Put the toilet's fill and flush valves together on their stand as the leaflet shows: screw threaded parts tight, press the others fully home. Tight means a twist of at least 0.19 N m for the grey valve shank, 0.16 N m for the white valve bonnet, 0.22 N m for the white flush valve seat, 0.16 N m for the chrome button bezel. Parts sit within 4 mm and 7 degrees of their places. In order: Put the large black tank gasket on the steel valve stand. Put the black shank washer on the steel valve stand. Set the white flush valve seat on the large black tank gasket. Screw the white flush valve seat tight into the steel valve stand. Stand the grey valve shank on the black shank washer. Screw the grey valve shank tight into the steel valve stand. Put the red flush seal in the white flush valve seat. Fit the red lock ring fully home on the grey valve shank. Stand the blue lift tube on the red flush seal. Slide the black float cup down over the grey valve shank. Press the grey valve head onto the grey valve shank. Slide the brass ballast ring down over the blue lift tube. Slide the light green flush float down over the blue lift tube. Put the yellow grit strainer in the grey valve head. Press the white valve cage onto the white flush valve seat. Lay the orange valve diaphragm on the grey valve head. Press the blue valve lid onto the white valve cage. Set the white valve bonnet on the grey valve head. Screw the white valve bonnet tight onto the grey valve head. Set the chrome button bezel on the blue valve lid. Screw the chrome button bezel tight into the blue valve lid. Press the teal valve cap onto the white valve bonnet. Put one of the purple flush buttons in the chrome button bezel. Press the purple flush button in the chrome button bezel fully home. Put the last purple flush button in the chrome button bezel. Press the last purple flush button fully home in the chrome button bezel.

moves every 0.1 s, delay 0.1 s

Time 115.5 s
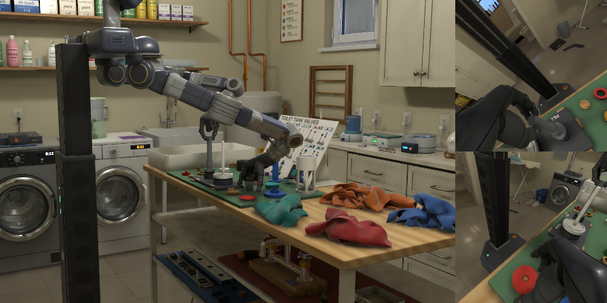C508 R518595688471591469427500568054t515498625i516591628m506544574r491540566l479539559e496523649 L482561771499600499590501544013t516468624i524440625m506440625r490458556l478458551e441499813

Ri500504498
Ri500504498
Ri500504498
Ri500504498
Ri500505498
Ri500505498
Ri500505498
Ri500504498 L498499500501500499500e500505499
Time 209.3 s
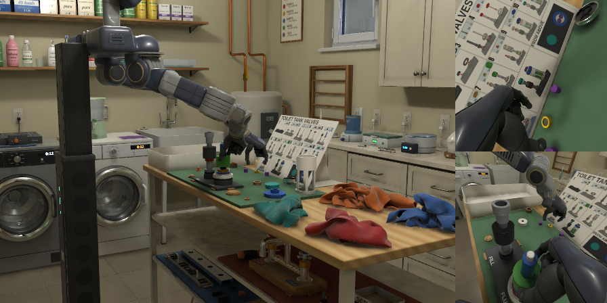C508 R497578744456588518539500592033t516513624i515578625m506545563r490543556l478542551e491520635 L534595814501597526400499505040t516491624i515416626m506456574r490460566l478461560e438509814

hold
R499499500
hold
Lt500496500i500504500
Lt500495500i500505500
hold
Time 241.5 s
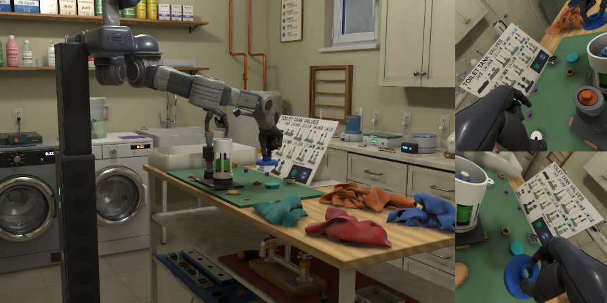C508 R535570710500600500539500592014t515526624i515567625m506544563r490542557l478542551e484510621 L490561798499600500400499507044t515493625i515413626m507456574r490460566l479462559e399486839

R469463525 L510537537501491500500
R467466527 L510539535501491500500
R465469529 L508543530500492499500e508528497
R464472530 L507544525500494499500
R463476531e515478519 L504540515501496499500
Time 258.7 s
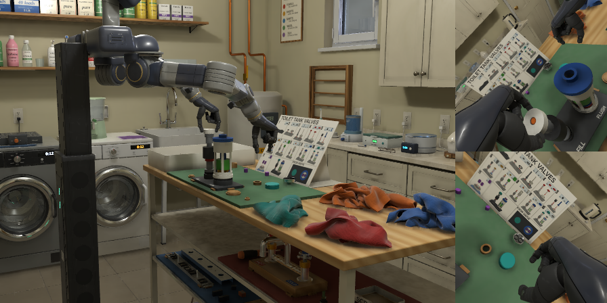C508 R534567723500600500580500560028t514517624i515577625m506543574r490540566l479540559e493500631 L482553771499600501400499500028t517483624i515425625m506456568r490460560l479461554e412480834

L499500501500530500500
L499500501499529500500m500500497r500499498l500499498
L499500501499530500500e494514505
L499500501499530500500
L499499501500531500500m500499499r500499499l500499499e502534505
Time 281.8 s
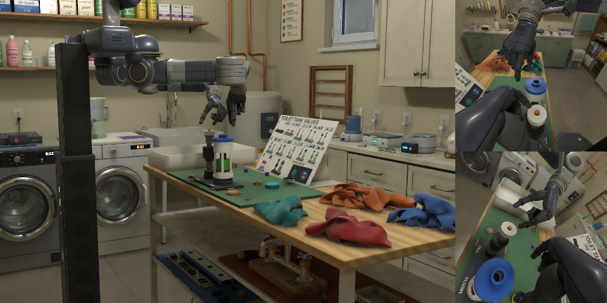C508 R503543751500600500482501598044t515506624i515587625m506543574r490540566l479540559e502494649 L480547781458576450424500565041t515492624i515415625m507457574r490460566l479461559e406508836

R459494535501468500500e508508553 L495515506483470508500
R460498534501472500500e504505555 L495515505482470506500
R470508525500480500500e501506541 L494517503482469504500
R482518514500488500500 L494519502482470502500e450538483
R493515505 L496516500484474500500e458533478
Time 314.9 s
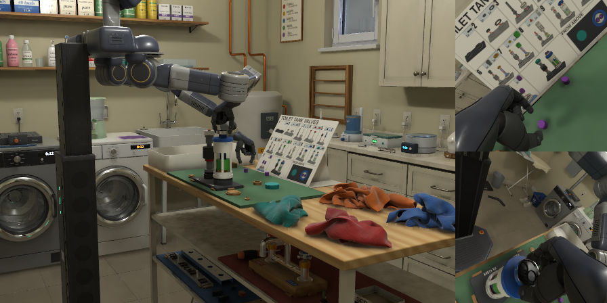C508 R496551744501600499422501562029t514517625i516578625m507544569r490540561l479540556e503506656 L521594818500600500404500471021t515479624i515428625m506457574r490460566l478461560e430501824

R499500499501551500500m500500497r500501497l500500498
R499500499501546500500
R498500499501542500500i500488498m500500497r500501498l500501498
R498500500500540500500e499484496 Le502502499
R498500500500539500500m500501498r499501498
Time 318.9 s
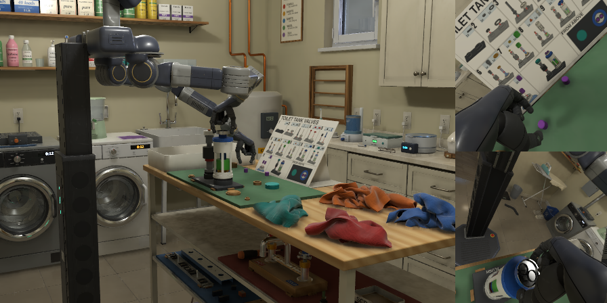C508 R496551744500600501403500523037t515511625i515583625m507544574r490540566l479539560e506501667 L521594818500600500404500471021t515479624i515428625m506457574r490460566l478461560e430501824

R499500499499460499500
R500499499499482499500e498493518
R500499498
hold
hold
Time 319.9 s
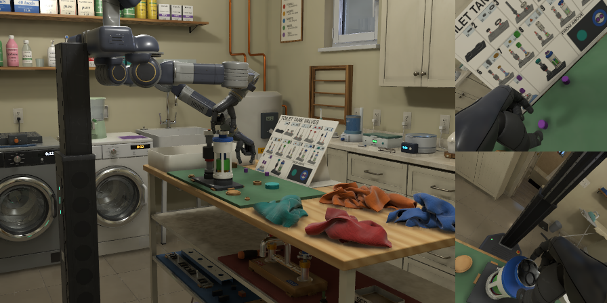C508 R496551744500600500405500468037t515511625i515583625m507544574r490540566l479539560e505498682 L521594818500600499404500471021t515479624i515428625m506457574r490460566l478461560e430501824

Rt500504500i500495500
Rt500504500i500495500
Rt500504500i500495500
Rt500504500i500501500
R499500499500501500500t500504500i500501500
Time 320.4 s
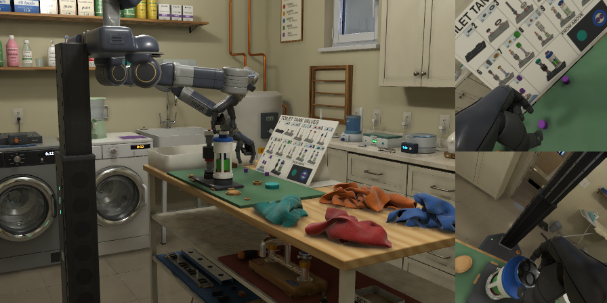C508 R496551744500600500405500468031t515515625i515579625m507544574r490540566l479539560e505502682 L521594818500600500404500471021t515479624i515428625m506457574r490460566l478461560e430501824

R499500499500503500500t500502500i500496500
R499500499501519500500t501506499i501491499m500500498r500500498l500500498
R499500499501539500500t501511498i501487498m500500497r500500497
R500499498500551500500m500500497l501500497e499512454
R500499498500554500500t501512498i500488499m500500497r500500497
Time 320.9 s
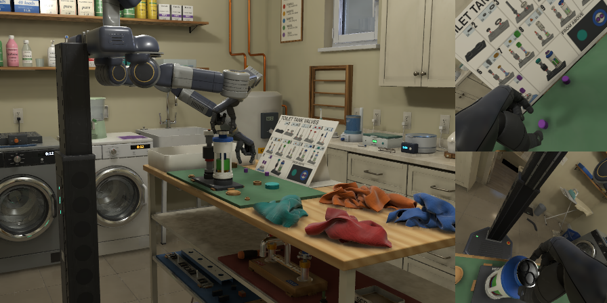C508 R496551744500600500400500507029t515516624i515578625m507544572r490540564l479539558e505505675 L521594818500600499404500471021t515479624i515428625m506457574r490460566l478461560e430501824

R499499498500554500500m500500497r500500497l501501497e493505450
R499499499501554500500i501488499m500500497
R499499499501553500500m500500497r500500497l500500498e488498455
R499499499501552500500m500500497l500500498
R499499500500549500500m500500497r500501497l500500498
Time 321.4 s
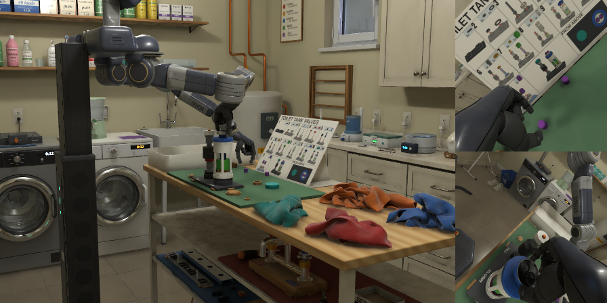C508 R496551744500600499451500587029t514517624i515578625m507544567r490540560l479540554e501507649 L521594818500600500404500471021t515479624i515428625m506457574r490460566l478461560e430501824

R499499500500544499500e495478482
R498500500500540499500m500501497r500501498l500501498e498483491
R498500500500539500500
R498499500500539500500
R498500500500540500500t503512499r500501499l500501499
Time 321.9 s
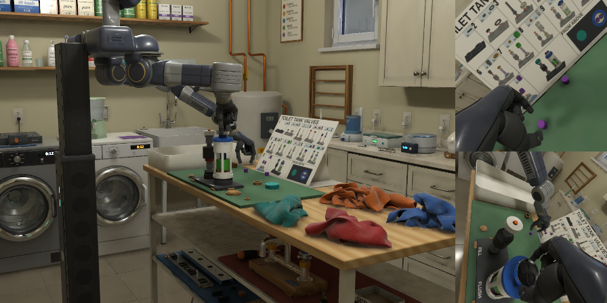C508 R496551743500600499528501596029t514517624i515578625m507545563r490541557l478541552e498499640 L521594818500600500404500471021t515479624i515428625m506457574r490460566l478461560e430501824

R499500500500543500500
R499499500500546500500
R499499501499550499500r499501499e516502554
R499500501499553499500
R498500501499554500500e507493566
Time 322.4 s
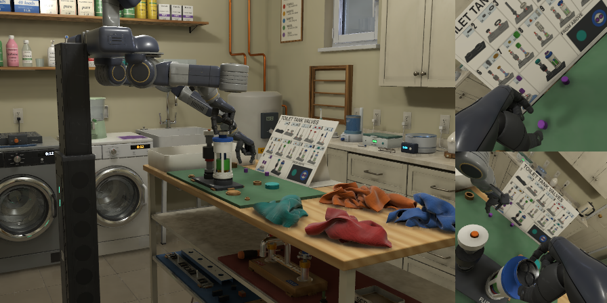C508 R496551743500600501591500542030t515516625i515577625m507545563r490542556l478542551e504499657 L521594818500600500404500471021t515479624i515428625m506457574r490460566l478461560e430502824

R498500500499552500500e502473562 Le501500499
R499499500498534499500e499475541
R499499500499514499500
hold
hold
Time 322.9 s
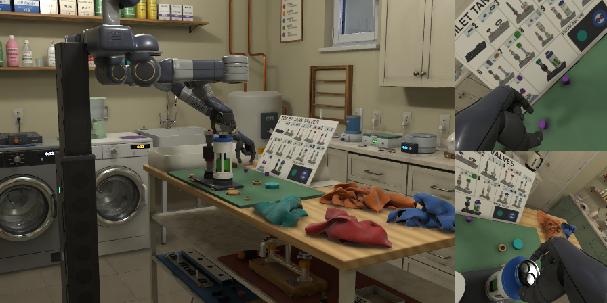C508 R496551744501600501598499483030t513516624i515577625m507545563r490542556l478542551e506493680 L521594818500600499404500471021t515479624i515428625m506457574r490460566l478461560e430501824

R499499500499499501500t503510499i501492499e500492500
R499499501499494501500t501504500i500497500e499484498
R499499501499476500500t500499500i500501500e500479480
R499499500500457500500t499498500i500502500
R499500498500448500500t499497500i500503500
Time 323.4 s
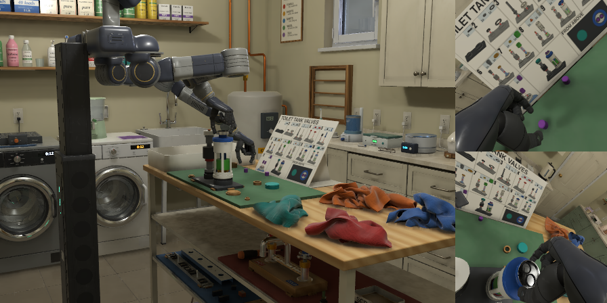C508 R496551744500600500600500507032t515514625i515578626m507545563r490542556l478542551e506487677 L521594818500600499404500471021t515479624i515428625m506457574r490460566l478461560e430501824

R499500497500447500500t499496500i500504500
R499499497500450500500t500497500i500504500m500499505r500498503l500499501
R499499498500453500500t501499500m500498507r500498506l501498505e486496454
R499499500500457501500m500498508r500499505l500499504
R499499500501462501500m500500506r500500503l500499503
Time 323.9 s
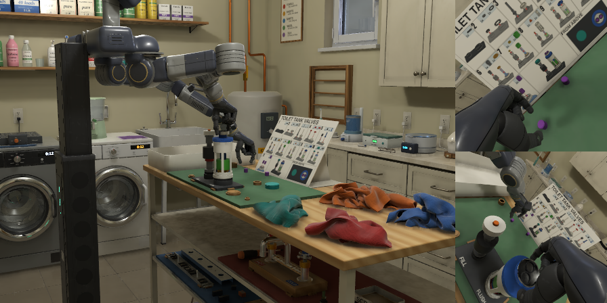C508 R496551743500600499554501584037t514511625i515583626m507543568r490540560l478540554e501485648 L521594818500600500404500471021t515479624i515428625m506457574r490460566l478461560e430501824

R500499500501465500500m500501504r500500502l501498503
R500500500501466500500r500500502
R500499500501466501500m500500502r500500502l501499503e501516498
R499499500501466501500r500500502
R498499500500463500500r500500502
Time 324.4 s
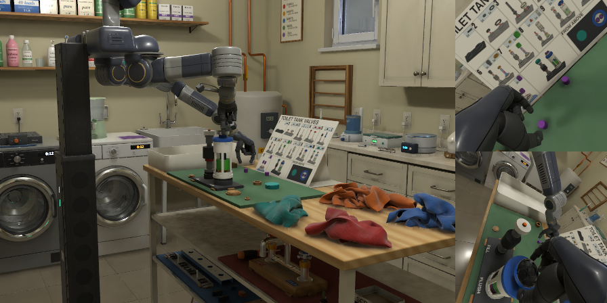C508 R496551743500600500492500600037t515511625i515583626m507543574r490540563l479538558e499488641 L521594818500600500404500471021t515479624i515428625m506457574r490460566l478461560e430501824

R498500500500456500500r500500502l500501501e509530521
R499500500500450500500
R499500500500447500500l500501501e513512545
R498500500500446500500
R499499500500446499500e509498554
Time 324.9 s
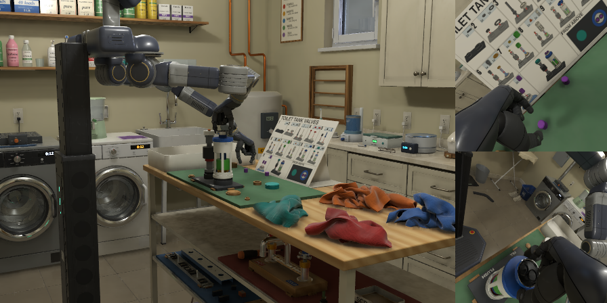C508 R496551744500600500418500558037t515511625i515583626m507543574r490540566l478539559e503501654 L521594818500600500404500471021t515479624i515428625m506457574r490460566l478461560e430501824

R499499500500446499500
R499499500499446499500e501492556
R498499499499453499500e499486549
R499499499499473499500
R500499499499491499500
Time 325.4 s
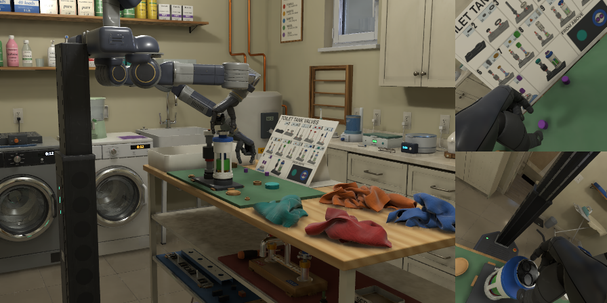C508 R496551744499600500404499470037t515511625i515583626m507543574r490540566l478539560e506498680 L521594818500600500404500471021t515479624i515428625m506457574r490460566l478461560e430501824

hold
hold
hold
hold
hold
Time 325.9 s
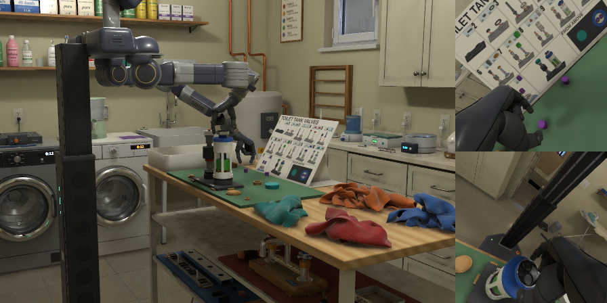C508 R496551744500600500405499468037t515511625i515583626m507543574r490540566l478539560e505497683 L521594818500600500404500471021t515479624i515428625m506457574r490460566l478461560e430501824

Re499510501
Re499515502
Rt500504500i500495500e498515501
hold
hold
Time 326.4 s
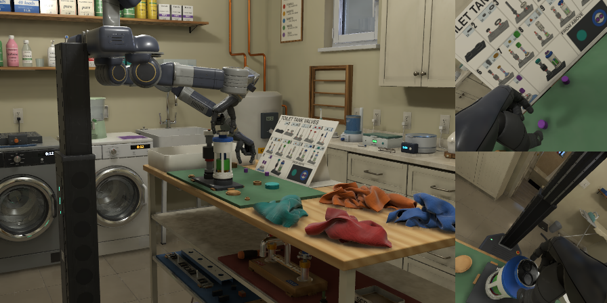C508 R496551744500600500405500468034t515512625i515581626m507543574r490540566l478539560e505502683 L521594818500600500404500471021t515479624i515428625m506457574r490460566l478461560e430501824

R499500499500501499500t500504500i501500500
R499500499
R499500499500501500500t500503500
R499500499500511500500t501501500i500497500
R499500499500531500500t501506499i500492499m500500498r500500499l501500499e502506475
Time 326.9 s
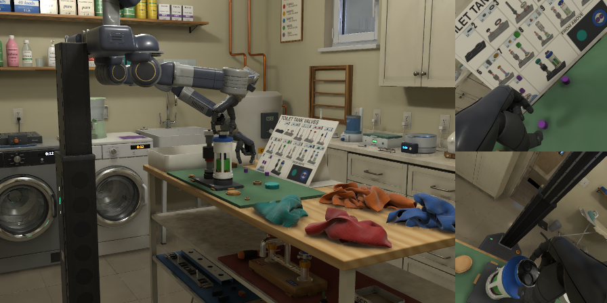C508 R496551744500600500404500471031t515516625i515580626m507543574r490540566l478539560e505502682 L521594818500600500404500471021t515479624i515428625m506457574r490460566l478461560e430501824

R499499498501547500500t501510498i501488498m500500497r500500497l501500497
R500499498501553500500t501511498m500500497e498510451
R499499498501554500500t501512498i501488498m500500497r500500497l501500497
R499499498500555500500m500500497r500500497l501500497e490506449
R499498499501554500500t502512499m500500497
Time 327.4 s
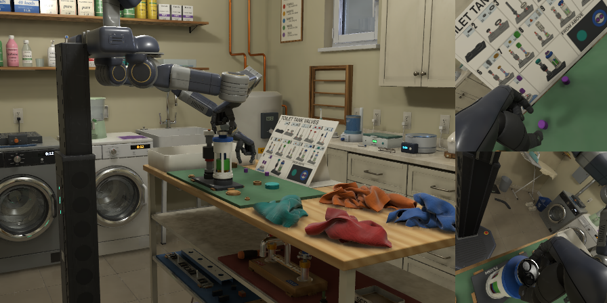C508 R496552744501600499417501555029t514517624i516578625m507543570r490540562l479539556e504507661 L521594818500600500404500471021t515479624i515428625m506457574r490460566l478461560e430501824

R499498499501553500500m500500497r500500497l500500498e488493459
R499499499501550500500m500500497r500501497l500500498
R499499500501545500500
R498498500501542500500m500500497r500501497l500501498
R498499500500540500500
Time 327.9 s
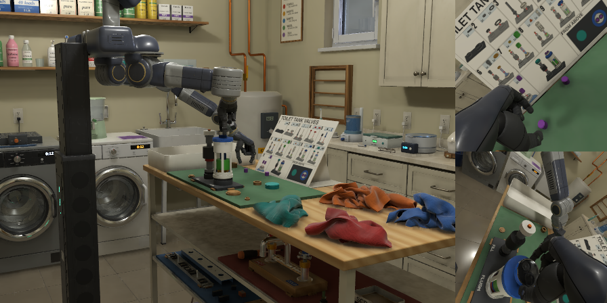C508 R496552743500600499493501600029t514517625i515578625m507543566r490541558l479539553e499502641 L521594818500600500404500471021t515479624i515428625m506457574r490460566l478461560e430501824

R498499500500539500500e503490505 Le501502499
R498499500500539499500t503512498m500501498r500501499l500501499
R498499500500542499500
R499499501501545500500
R499499501501548500500e514502548
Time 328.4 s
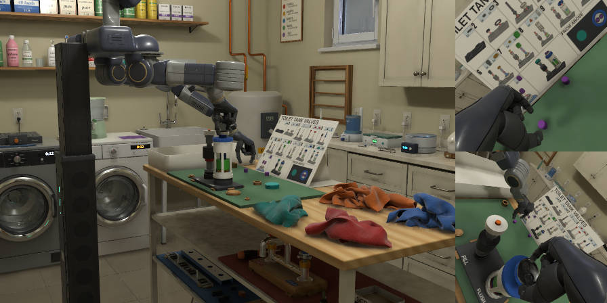C508 R496552743500600500564501577029t515517624i515578625m507544563r490542556l478541551e501498645 L521594818500600500404500471021t515479624i515428625m506457574r490460566l478461560e430501824

R499499501500552499500
R499499501499554499500e509505566
R499499501499554500500e503490565
R499498501499542500500e500478550
R499498500499521499500
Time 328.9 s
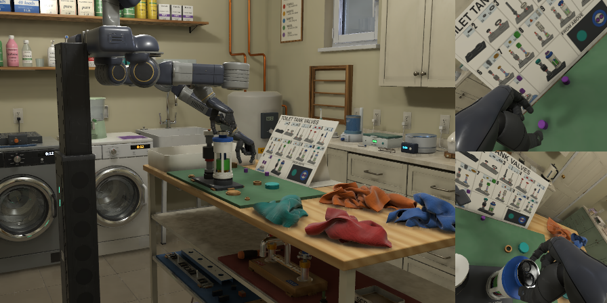C508 R496552744499600501600501494030t514516624i515577625m507544563r490542556l478541551e506498674 L521594818500600500404500471021t515479624i515428625m506457574r490460566l478461560e430501824

hold
R499498499499501500500
R499498500
hold
Rt501506500i500495500e500496500
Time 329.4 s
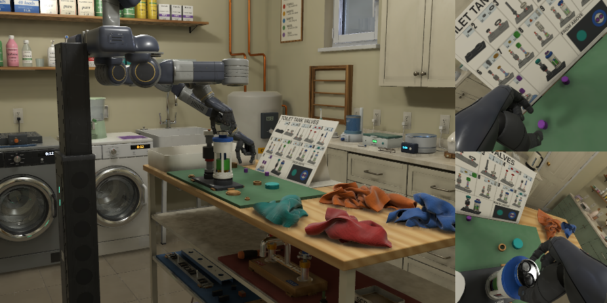C508 R496552743500600500599500483030t514516624i515577625m507544563r490542556l478541551e506495680 L521594818500600500404500471021t515479624i515428625m506457574r490460566l478461560e430501824

R499498500500499500500t500501500i501500500e500491499
R499498500500487500500t500498500i500501500e500482490
R500499500499467500500t500497500i500503500e501478468
R499500498499454500500t501496500i500504500
R498501497500450501500i500503500
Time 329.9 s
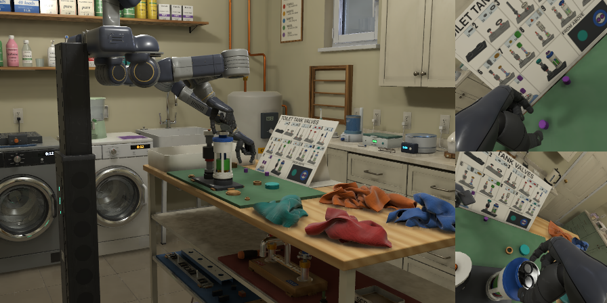C508 R496551744500600500599500515034t514513625i515580625m507544563r490542556l478541551e506488675 L521594818500600499404500471021t515479624i515428625m506457574r490460566l478461560e430501824

R499499498500449501500t500498500i500501500m500500501r500500501l500500501
R499500498500450500500t501499500m500499506r500499504l500500503e488500444
R499500499501454500500i500501500l500499503
R499500499501460501500i500501500m500500506r500499507l501498506e488494470
R498500500501464501500m500500506e490481484
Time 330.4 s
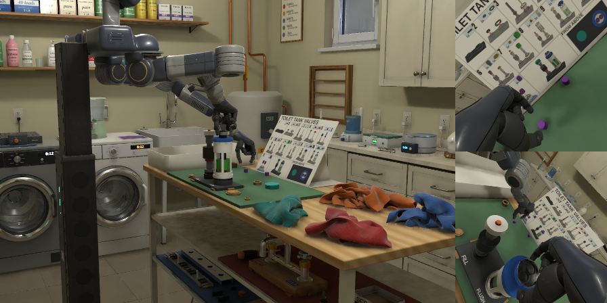C508 R496552743500600499550501586037t515511625i515582625m507543568r490541560l478540554e501486647 L521594818500600500404500471021t515479624i515428625m506457574r490460566l478461560e430501824

R499499500501466500500r500499504l500500503e493481493
R500498501501467500500r500500502l500500502
R500498500501468501500m500500502r500500502
R499499499501467501500
R499500499500461500500e508536512
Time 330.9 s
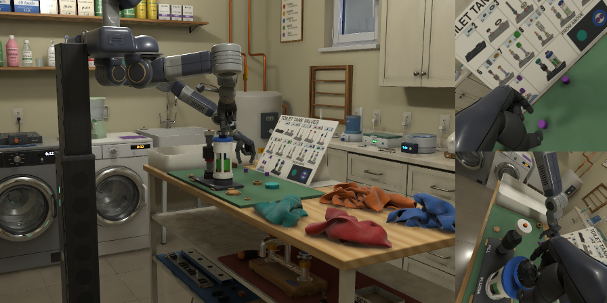C508 R496551744500600500491500600037t515511625i515583625m507543574r490540566l479539559e498486641 L521594818500600500404500471021t515479624i515428625m506457574r490460566l478461560e430501824

R499500500500455500500
R499500501500452500500e512521535
R498500501500450500500
R499499500500449499500e511505548
R499500500500449499500
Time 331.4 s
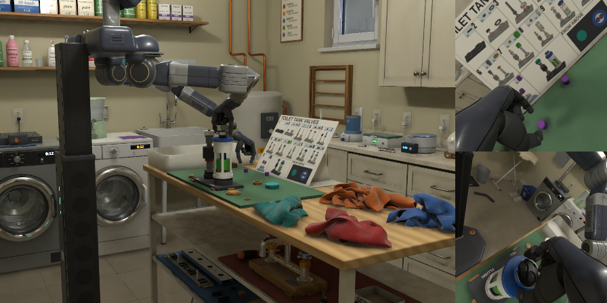C508 R496551744499600500418499558037t515511625i515583625m507543574r490540566l479539559e503500654 L521594818500600500404500471021t515479624i515428625m506457574r490460566l478461560e430501824

R499499500500449499500e505496552
R498500499499453500500
R499499499499470499500
Re500494514
hold
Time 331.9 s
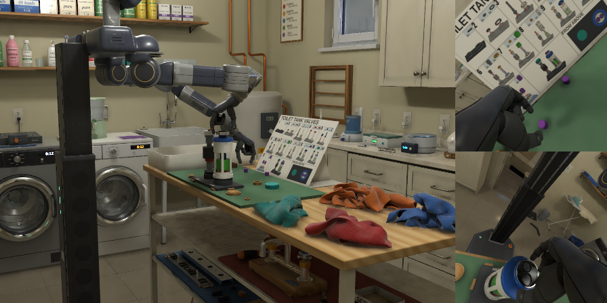C508 R496551744499600501401499487037t515511625i515583625m507543574r490540566l479539559e506500677 L521594818500600499404500471021t515479624i515428625m506457574r490460566l478461560e430501824

hold
hold
hold
R499500500e499508502
Re499516504
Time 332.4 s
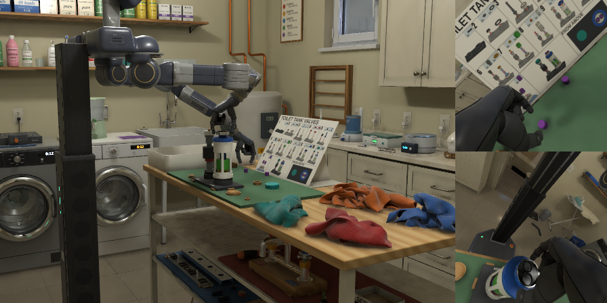C508 R496551744500600500401500487037t515511625i515583625m507543574r490540566l479539559e506498677 L521594818500600500404500471021t515479624i515428625m506457574r490460566l478461560e430501824

Re498521504
Re497524505
Rt500504500i500496500e496522506
Ri500495500
Rt500504500i500495500
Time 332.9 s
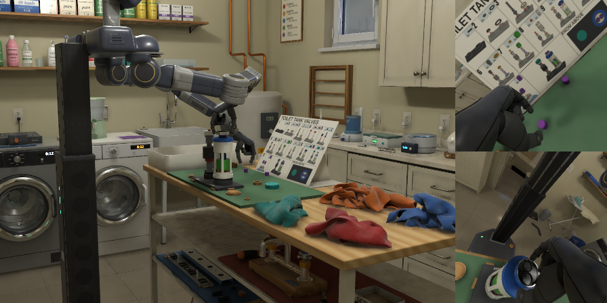C508 R496551744500600500401500487035t515512625i515581625m507543574r490540566l479539559e505509678 L521594818500600500404500471021t515479624i515428625m506457574r490460566l478461560e430501824

Rt500504500i499500500e501495501
R499500499500501500500i500501500
Rt500501500i500498500
R499499499500504500500t501505499i501492499m500500498r500500498l500500499
R499499499500523500500t501510499i501487499m500500497r500500497l501500497
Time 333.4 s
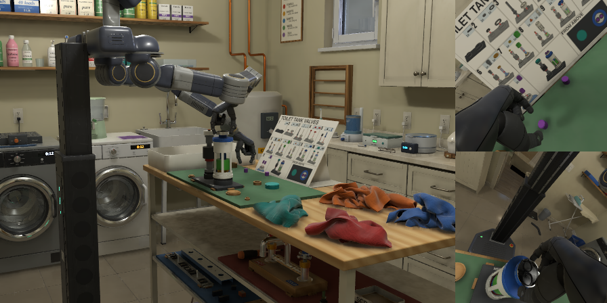C508 R496551744500600500401500489031t515515625i515580625m507543574r490540566l479539559e505509678 L521594818500600500404500471021t515479624i515428625m506457574r490460566l478461560e430501824

R499500499500543500500t501512498i501487498m500500497e497513461
R499500498500553500500t501514498i501486498m500500497r500500497
R500499498501555500500m500500497r500500497l501500498e490513450
R500499499501555500500m500500497l500500498
R499500499500555500500m500500497r500500497l500500498e487504458
